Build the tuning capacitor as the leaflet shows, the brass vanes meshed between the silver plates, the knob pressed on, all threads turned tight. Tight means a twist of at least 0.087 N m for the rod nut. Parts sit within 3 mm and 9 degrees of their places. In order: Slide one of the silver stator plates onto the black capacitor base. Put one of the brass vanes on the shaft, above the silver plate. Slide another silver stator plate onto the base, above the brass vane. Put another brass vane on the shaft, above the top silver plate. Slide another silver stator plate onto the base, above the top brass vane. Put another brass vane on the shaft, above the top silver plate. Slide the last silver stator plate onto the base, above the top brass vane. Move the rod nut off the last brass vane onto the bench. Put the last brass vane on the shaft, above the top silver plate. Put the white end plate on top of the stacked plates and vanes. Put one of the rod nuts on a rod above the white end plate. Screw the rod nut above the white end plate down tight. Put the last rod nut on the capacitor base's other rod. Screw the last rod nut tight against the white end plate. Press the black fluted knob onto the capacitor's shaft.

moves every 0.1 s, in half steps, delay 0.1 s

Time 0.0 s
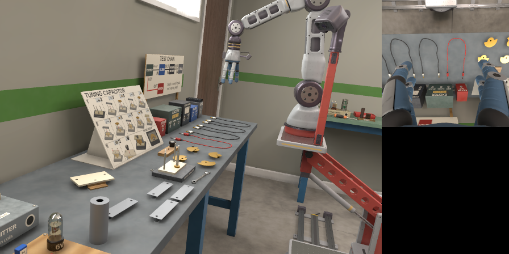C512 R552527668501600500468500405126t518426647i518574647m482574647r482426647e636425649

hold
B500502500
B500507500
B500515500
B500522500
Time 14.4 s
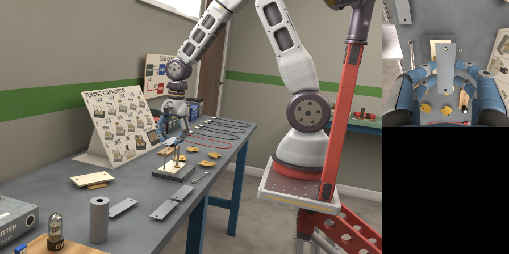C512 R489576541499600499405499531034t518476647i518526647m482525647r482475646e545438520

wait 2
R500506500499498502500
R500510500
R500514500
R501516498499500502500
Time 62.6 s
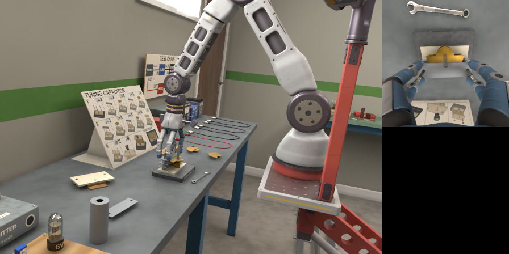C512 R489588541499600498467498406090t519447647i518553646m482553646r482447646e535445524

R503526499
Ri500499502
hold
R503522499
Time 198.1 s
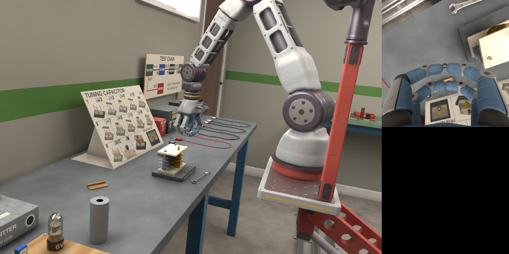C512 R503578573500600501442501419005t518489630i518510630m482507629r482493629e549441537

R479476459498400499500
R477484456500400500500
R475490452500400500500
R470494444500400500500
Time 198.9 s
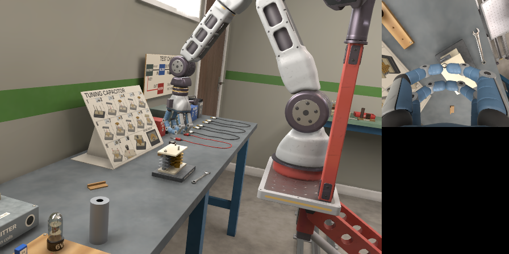C512 R492574552500600500569500428005t518489630i518510630m482507629r482493629e547438525

R491522482499484502500
R497522493499496502500
R498516499
R500510500
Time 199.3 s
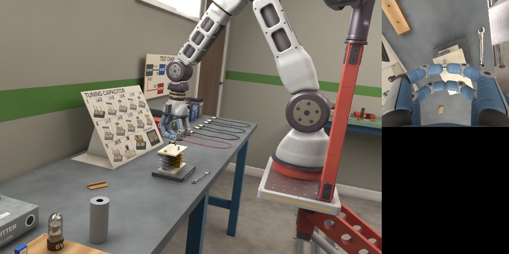C512 R490578548500600500578500437005t518489630i518510630m482507629r482493629e544440524

hold
R500504500
R500502500
hold
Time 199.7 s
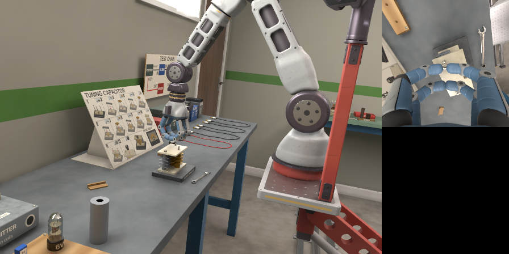C512 R490579548500600500578500437005t518489630i518510630m482507629r482493629e543440524

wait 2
R500510500
R499520502
R499522502
R500516500
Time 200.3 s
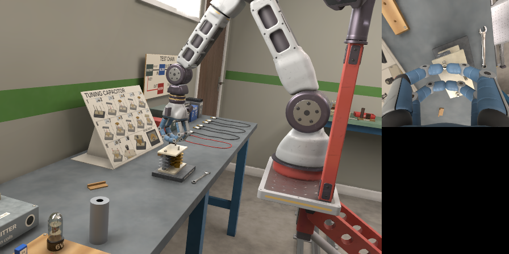C512 R490581548500600500578500437005t518489630i518510630m482507629r482493629e541441525

R498512499
R500510500
R500506500
hold
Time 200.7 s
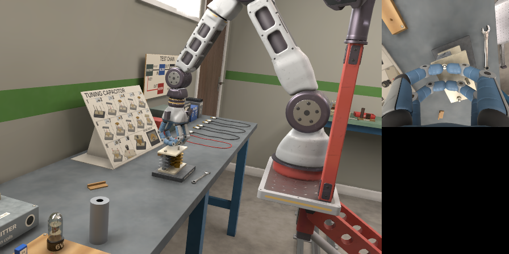C512 R490584548500600500578500437005t518489630i518510630m482507629r482493629e539443526

hold
R497504505500532500500t500504499i500494498m500495498r500505498
R492504509500568500500t500507497i500490495m500491495r500509495
R491504513498596499500t500508496i500488493m500489494r500511494
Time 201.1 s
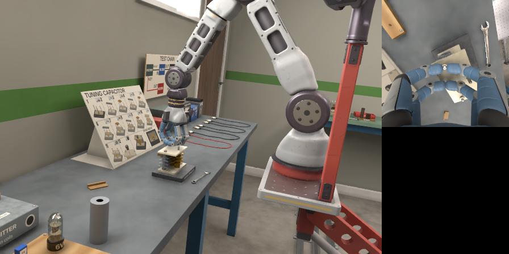C512 R489584549500600500567500426005t518489630i518510630m482506629r482494629e539443526

R493504517497612501500
R497504519499620502500i500487493
R501504520500620500500
R505504518498620499500
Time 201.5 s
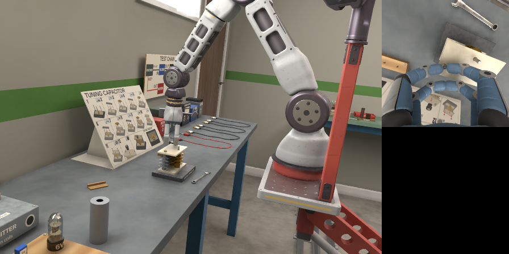C512 R488584552500600500494500400005t518489630i518510630m482506629r482494629e538444528

R509504518499620502500
R513504516499620502500
R515504513500620500500
R518504510500620500500
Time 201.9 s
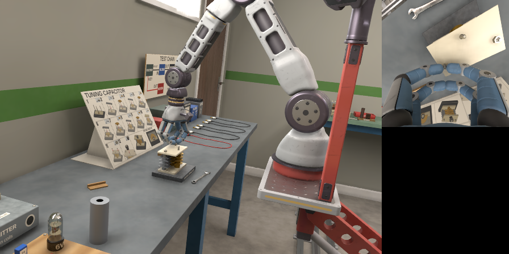C512 R490584556500600500421500439005t518489630i518510630m482506629r482494629e539444530

R520504506500620500500
R521504502499620502500
R519504496499620502500
R519504493500620500500
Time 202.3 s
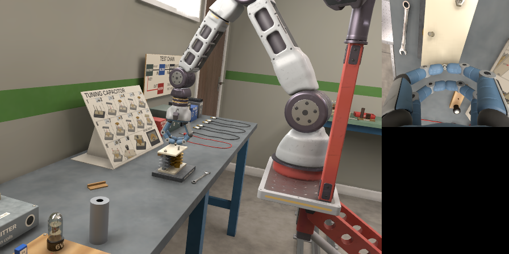C512 R494584557500600500402500521005t518489630i518510630m482506629r482494629e541443530

R517504490498620499500
R514504486500620500500
R511504483500622500500
R506504480500620500500
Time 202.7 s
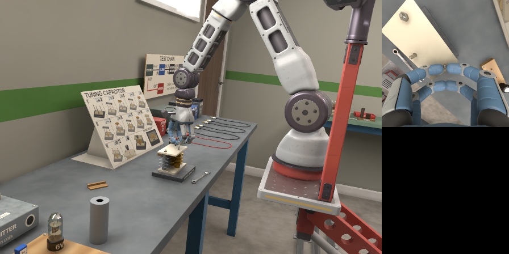C512 R497584554500600500452500588005t518489630i518510630m482506629r482494629e543442530

R503504481498618499500
R498504482498606499500
R496504485500588500500
R496504492500552500500
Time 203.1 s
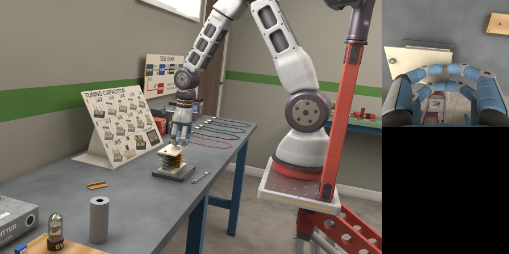C512 R498584551500600500529500596005t518489630i518510630m482506629r482494629e543441528

Rt500506497i500490495m500492495r500508495
R499502502498498499500t500502499i500496499m500497499r500503499
R499502502500484500500t500499500i500500501m500501500r500499500
R501502506501458498500i500501500
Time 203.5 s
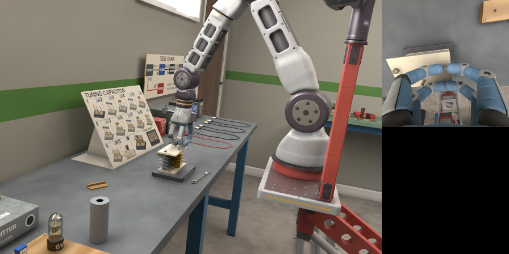C512 R497584550500600500541500591005t518489630i518510630m482506630r482494630e543441527

R502504511501428498500t500498500i500501500
R499504516500402500500t500498500i500502500m500501500r500499500
R498502518500386500500t500496500i500503500m500503500r500497500
R495500518501380498500t500495500i500506500m500507500r500493500
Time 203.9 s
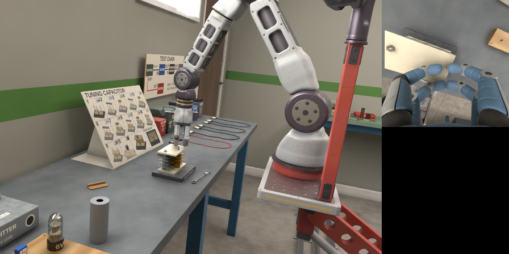C512 R497584553500600500486500599009t518487630i518512630m482508630r482492630e543441528

R492500516501378498500t500497500i500504500m500507500r500493500
R487500513500378500500t501500500i500502500
R485500512500378500500m500503501r500497501
R483498508502378501500t500501501
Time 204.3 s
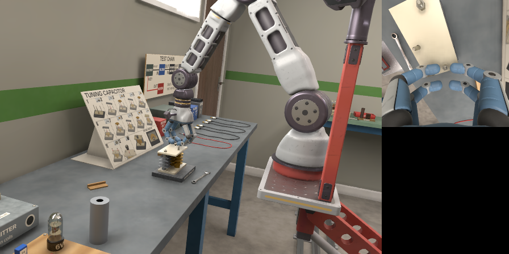C512 R495584556500600500414500552016t518484630i518516630m482514630r482486630e542443530

R481498504502378501500
R482500498500378500500
R482500495501378498500
R482500490503378499500
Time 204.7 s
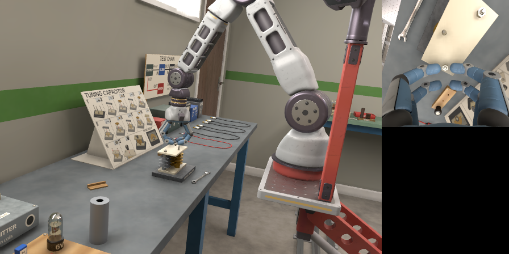C512 R492584556500600499406500467015t518485631i518516630m482515631r482485631e540444530

R485500487502376501500
R488500485500378500500
R492500483500378500500t500502500i500498500m500498500r500502500
R498500482501378498500t500505500i500495500m500495500r500505500
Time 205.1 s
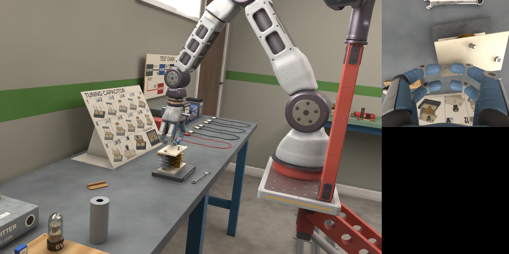C512 R489584554500600500467500406015t518485631i518516630m482515631r482485631e538444529

R501498481501380498500
R504500483500392500500t500504500i500495500m500495500r500505500
R506500487500412500500t500499500i500495500m500495500r500505500
R504500493500452500500i500498500m500495500r500505500
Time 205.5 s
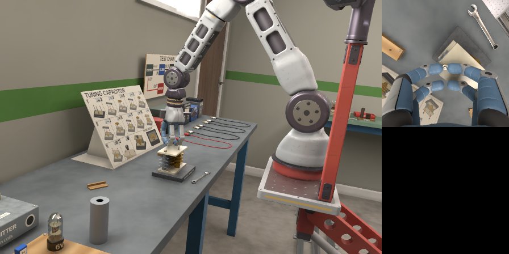C512 R489584550500600500546500411006t518489631i518511631m482510631r482490631e538444527

R501500498500488500500i500501500m500495500r500505500
R499500502500506500500t500503498i500497498m500498498r500502498
R498500503500516500500t500504498i500494497m500496497r500504497
R496502507499542502500t500505498i500493497m500495496r500505496
